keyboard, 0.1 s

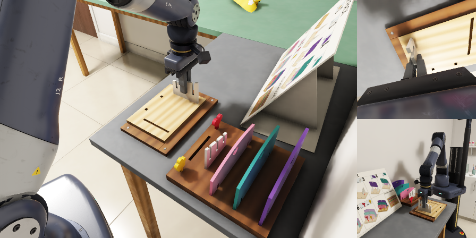R -8 458 601, 0 100 -1, -60 -1 -80, 6. Camera 516, -4 70 72, 100 6 0

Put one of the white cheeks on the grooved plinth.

> x6
